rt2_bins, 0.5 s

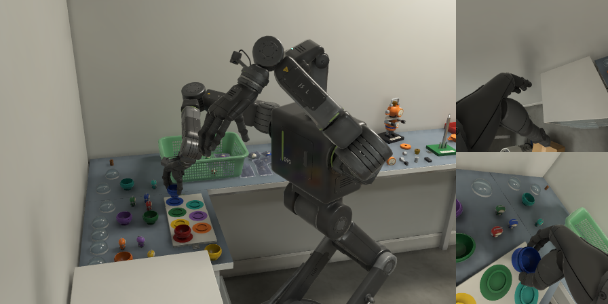R 347 -374 84, 0 0 -100, 13 -99 0, 49, tips 16 13 124, 24 76 125, 6 77 125, -10 42 56, -22 42 51. L 484 198 516, 0 0 -100, -100 0 0, 96, tips 15 12 123, 21 -106 124, 4 -106 125, -13 -107 122, -28 -104 102. Base. Camera 1013 1034 952, -49 -76 -42, -84 54 0

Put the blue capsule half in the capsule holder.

0 120 114 114 128 128 119 165 128 128 128 128 128 128 128 128 128 128 129 127 128 128 128 128 128 128 128 128 128 0 128 128 128 128 128 128 128 128 128 128 128 128 128 128 128 128 128 128
